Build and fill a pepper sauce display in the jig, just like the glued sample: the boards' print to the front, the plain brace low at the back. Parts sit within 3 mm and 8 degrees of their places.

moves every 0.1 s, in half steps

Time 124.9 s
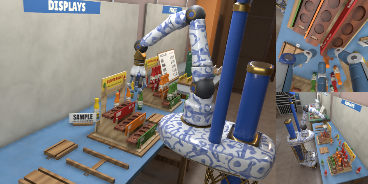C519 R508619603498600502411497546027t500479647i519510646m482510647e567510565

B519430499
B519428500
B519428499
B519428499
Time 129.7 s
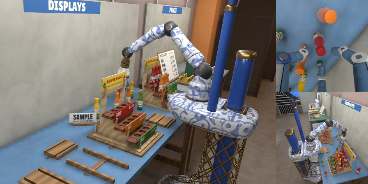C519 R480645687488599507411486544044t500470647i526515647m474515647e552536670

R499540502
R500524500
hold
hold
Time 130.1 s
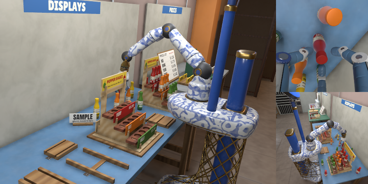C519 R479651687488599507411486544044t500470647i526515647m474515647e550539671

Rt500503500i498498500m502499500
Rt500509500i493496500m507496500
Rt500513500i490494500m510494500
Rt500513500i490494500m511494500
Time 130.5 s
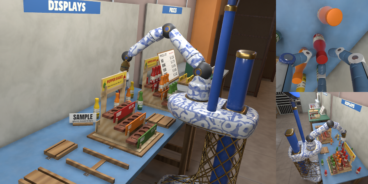C519 R479651687488599507411486544027t500480647i519511647m481511647e550538671

Rt500502499i497498499m503499499
Rt500506497i492495496m508496496
Rt500510495i487492493m512493493
Rt500514494i484491492m515491492
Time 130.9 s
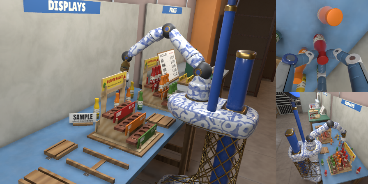C519 R479651687488599507411486545019t500483646i516509646m485509646e550538671

hold
hold
R501476498i485491492
R505450494t500509495i488493493m512493494
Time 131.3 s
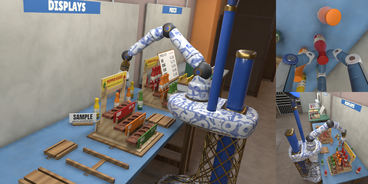C519 R479648687488599507412486545018t500484646i515509646m485509646e551538671

R515426479t500507497i490494495m509494496
R526416462t500508496i489493494m510494495
R534414442t500510496i488493494m512493494
R542422429500500500500t500511495i486492493m514493493
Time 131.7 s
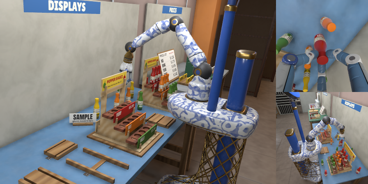C519 R485631678487599507412486545019t500483646i515509646m485508646e559526664

R547430420t500512494i486491492m515492492
R548434415500500500500m514492492
R546440414500500500500
R545444410
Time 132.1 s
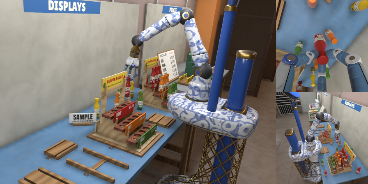C519 R495618661486599508412484545018t500484646i516509646m485508646e571515651

R541446407
R538446405
R534448401
R528450399
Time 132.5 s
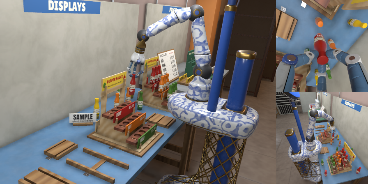C519 R502608641486599508412484545018t500484646i516509646m485508646e582508639

R520452395
R513454395
R502458393
R490464392497500497500
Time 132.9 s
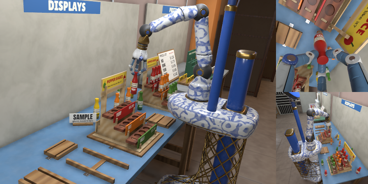C519 R504599620486599508412484545018t500484646i516509646m485508646e587507632

R477472391
R467482394497500497500
R458494396497498497500e414528508
R448504399
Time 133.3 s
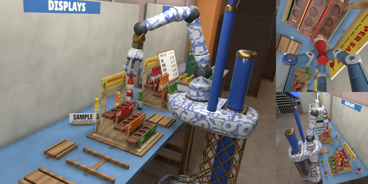C519 R497596598489599507411487545018t500484646i516509646m485508646e574510632

R440514405497500497500
R436522410
R438528424
R445530438
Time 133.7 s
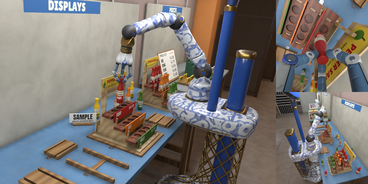C519 R484601580491599506411489545018t500484646i516509646m485508646e554521627

R463528460499500502500
R481524479
R491512495
R497502500
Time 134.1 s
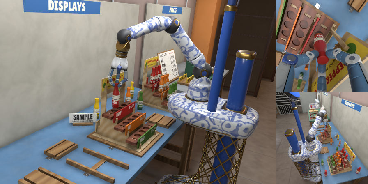C519 R480605576490599506411489545018t500484646i516509646m485508646e548526623

hold
hold
R502510501
R502520501
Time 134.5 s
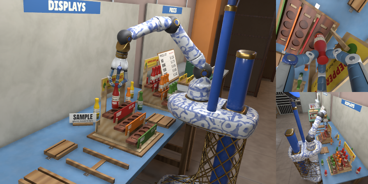C519 R480607576490599506411488545018t500484646i516509646m485508646e548526623

R502524501i485491491m513491493
R502520501
R502518501
R500514500
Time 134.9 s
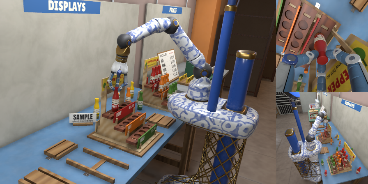C519 R480611576490599506411489545018t500483646i515509646m485508646e547527623

R500516500
R500518500
hold
hold
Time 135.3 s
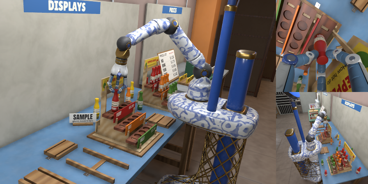C519 R480614576490599506411488545018t500483646i515509646m485508646e546528623

R502500501
hold
Rt500509496i489493494m510494495
R500502500t500503499i496497499m504498499
Rt500499500i501500500m499500500
Rt500499500i501501500m499500500
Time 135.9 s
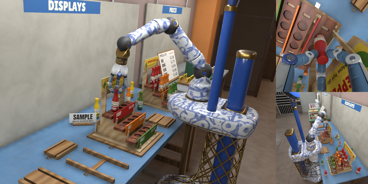C519 R480614576490599506411488545021t500482646i517509646m484509646e546528623

Rt500498500i501501500m498501500
Rt500498500i502501500m498501500
Rt500496500i503502500m496502500
Rm497501500
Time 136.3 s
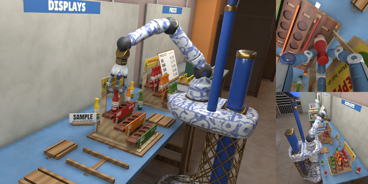C519 R480614576490599506411488545027t500479646i519511646m481510646e546528623

R500498500t500497500m498501500
Rt500498500m499501500
Rt500498500m499502500
Ri501500500
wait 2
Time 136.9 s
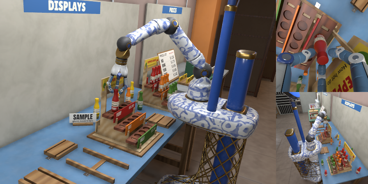C519 R480614576490599506411488545032t500476646i521512646m479512646e546528623

R500480500
R503462500i500501500
R506462505
R511474514
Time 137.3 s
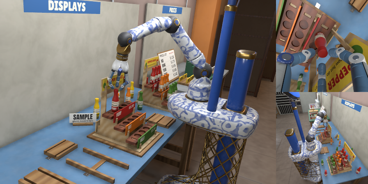C519 R481608577490599506411488545033t500476646i521512646m479512646e548526623

R524484534e525478526
R538488554e539468537
R552490576
R562490589
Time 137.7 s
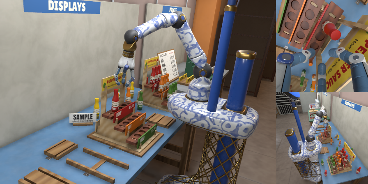C519 R489606589489599505411488545033t500476646i521513646m479512646e557519630

R565492594
R566494597
R566496597501502498500
R566496597t500499500i501500500m499500500
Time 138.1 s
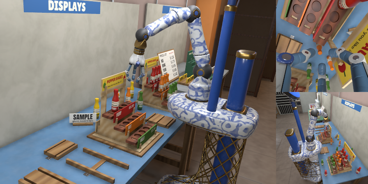C519 R503605609489599505412488545033t500476646i521513646m479512646e576510634

R565496594
R565496594500502497500
R567496595
R566496597501502498500t500499500i501500500m499501500
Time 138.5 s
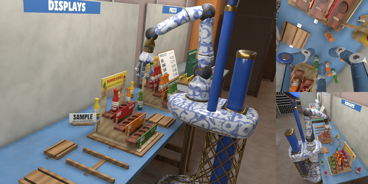C519 R517604629489599505412488546034t500475646i522513646m478512646e595506628

R567498595
R567500595501504498500i501501500
R567500595
R568502594501504498500t500499500i501501500
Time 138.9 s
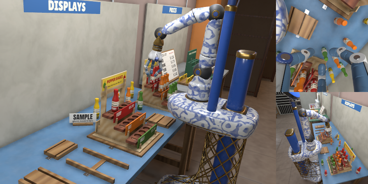C519 R531604648490599505413488548036t500474646i523513646m477513646e605506621

R568502594503504497500
R568504594503504497500t500499500m499501500
R569506592501506498500i501500500
R571510591503508500500t500499500
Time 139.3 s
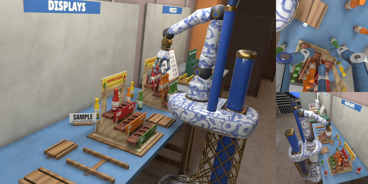C519 R545605667490599506415489552038t500473646i523514646m477514646e609506619

R574514590503508500500
R575518589501508498500t500498500i501501500m499501500
R576520584501508498500t500499500
R578524581503508500500t500499500i501501500m498501500
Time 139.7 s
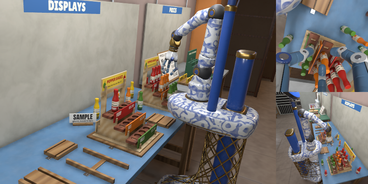C519 R561609684490599506418488556041t500471646i524514647m476514646e608505622

R581530578503508500500
R583534575503508500500t500499500i501501500
R585538574503508497500
R586540569503508497500
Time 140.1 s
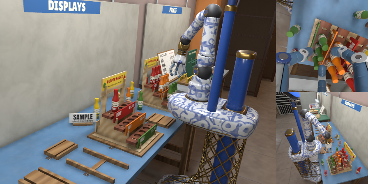C519 R578617699490599507421488560043t500471646i525515647m474515646e604505631

R588544566501508498500
R588546563503506500500
R588548563503506500500
R587548560e496518584
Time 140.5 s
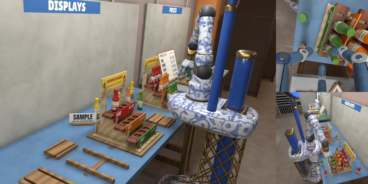C519 R595626712489599508424487564043t500470646i525515647m474515646e600507646

R589550562503504497500e506524587
R587552558503506497500
R579552551
R566546543501502498500
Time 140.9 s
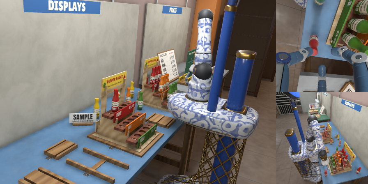C519 R612637723490599508426487566043t500470646i525515647m474515646e603512664

R546538529501502498500
R525528517
R509516508
hold
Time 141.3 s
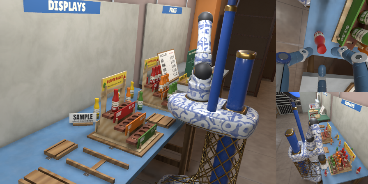C519 R617641726490599508426487566043t500470646i525515647m474515646e605516671

hold
hold
R497518500
R494538501
R496546502
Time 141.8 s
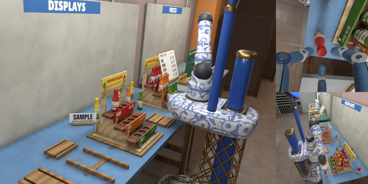C519 R616645726491599509426487566043t500470646i525515647m474515646e605518674

R499538502
R500522500
R498508499
hold
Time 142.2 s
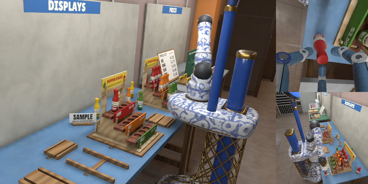C519 R616651726491599509426487566043t500470646i525515647m474515646e607521678

Rt500502500i498498500m502499500
Rt500508500i493495500m507496500
Rt500512500i490494500m510494500
Rt500512500i489494500m510494500
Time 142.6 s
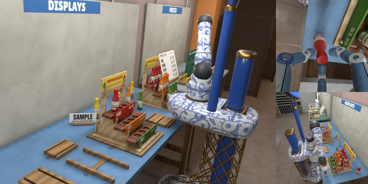C519 R616651726491599509426487566031t500477647i520512647m479512647e607520678

Rt500501499i498499499m502499499
Rt500504498i493496497m506496497
Rt500509496i488493493m511493494
Rt500513495i484491491m515491492
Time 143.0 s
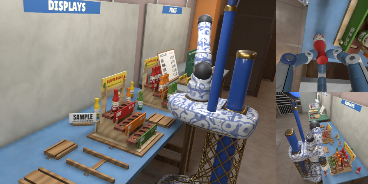C519 R616651726491599509426487566020t500482646i515509646m484509645e607520678

Rt500510496i488493493m512493494
Rt500507497i491494495m509495496
hold
hold
R500478500
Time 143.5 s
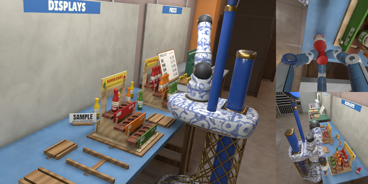C519 R616650726491599509426487566019t500483646i515509646m484509646e607520678

R497452497
R484428487
R470414476499498502500t500508496i490494495m510495495
R453414462499496502500t500509496i488493494m512494494
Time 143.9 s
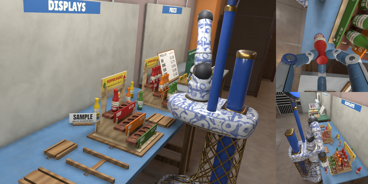C519 R612635723490599509426487566019t500483646i515509646m485509646e603514667

R442422451500496500500t500511495i487493493m514493493
R433434440498496499500i486492492m514492492
R428442437497494500500
R425450434497494500500
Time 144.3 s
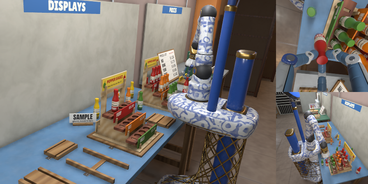C519 R598622711490599509424487563018t500483646i515508646m485509645e602507646

R422456431
R420460430497496500500
R420462430497494500500
R420464430
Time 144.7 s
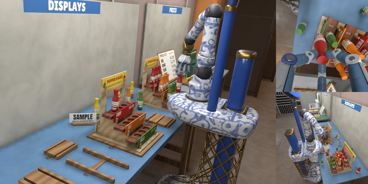C519 R582614697491599508422488561018t500483646i515508646m485509645e605505628

R419466429499496502500
R420468427499496502500
R421466426
R422466424
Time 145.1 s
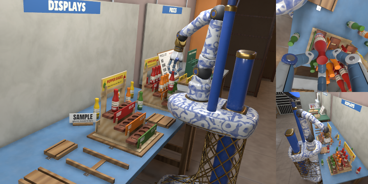C519 R566607682491599509421488560018t500483646i515508646m485509645e610506617

R424468423
R426470422
R426472420
R426478417
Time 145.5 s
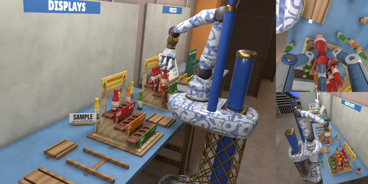C519 R551601666491599509421487560018t500483646i515508646m485509645e613508611

R427486415497498500500
R428490414497496500500e489498501
R427492412
R428496411497496503500
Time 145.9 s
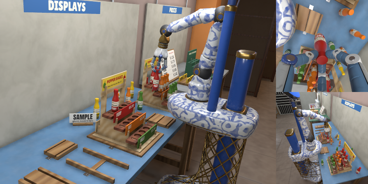C519 R536599648491599509420488558018t500483646i515508646m485509645e611507611

R427498412497494503500
R428500414497492500500
R427500412497494500500
R427502412496494502500
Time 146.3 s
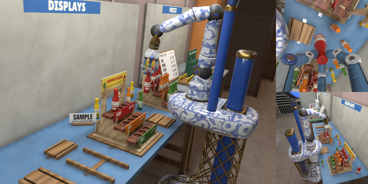C519 R521600631491599509417488555018t500483646i515508646m485509645e604506619

R426502410496494502500
R427504412497492500500
R425504411499492502500
R425504411497492503500
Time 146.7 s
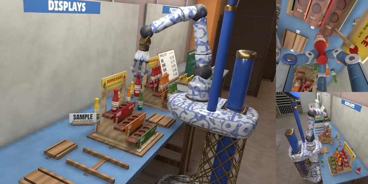C519 R506600613491599508415488551018t500483646i515508646m485509645e585507635

R428506411496492502500t500512494i486493493m513493493
R430508412497492500500
R430508415499494502500
R436510423499494502500
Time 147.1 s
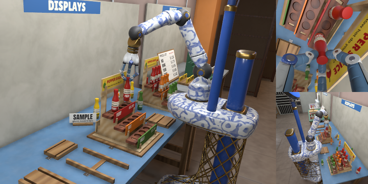C519 R492602595491599507412489547018t500483646i515509646m485509645e563516638

R449510439
R467512461497496503500
R484512479
R493508492
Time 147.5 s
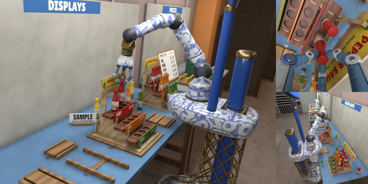C519 R486605588490599506411489545018t500483646i515509646m485509645e554521634

R498502496
hold
hold
R500508500
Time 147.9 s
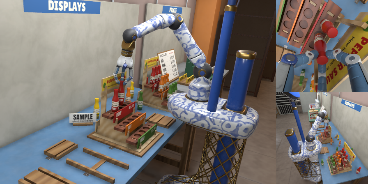C519 R486605588490599505411488545018t500483646i515509646m485509645e553522634

R500520500500500497500e487510507
R500524500
R500522500
R503518500
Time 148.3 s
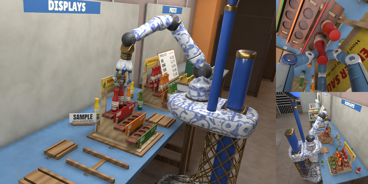C519 R486610588491599505411490545018t500483646i515509646m485509645e551523635

R503514500
R500516500
R500518500
R500512500
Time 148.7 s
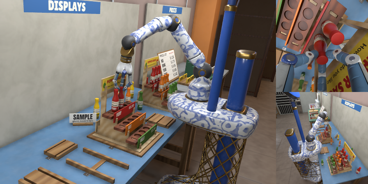C519 R486614588491599505411490545018t500483646i515509646m485509645e550524635

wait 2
Rt500508496i489494495m510494495
Rt500503499i496498499m503498499
Rt500499500i501500500m499500500
R500502500t500499500i501501500m499501500
Rt500498500i502501500m499501500
Rt500498500i502501500m498501500
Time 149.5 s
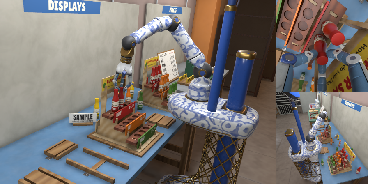C519 R486614588491599505411490545023t500481646i517510646m483510646e550524635

Rt500497500i503502500m497501500
Rm498501500
Rt500497500i502501500m498501500
Ri502501500
Rt500498501m498501501
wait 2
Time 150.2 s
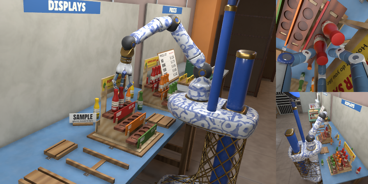C519 R486614588491599505411490545032t500476647i520512646m480512646e550524635

R502476501
R504452501
R506426505
R509414515
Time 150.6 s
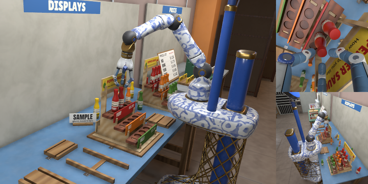C519 R487605588491599505411489545032t500476647i521512646m479512647e553522635

R515414538502500501500
R522426564502502501500t500499500i501500501m499500500e561466523
R528448589503504503500e570466528
R528472605503504503500
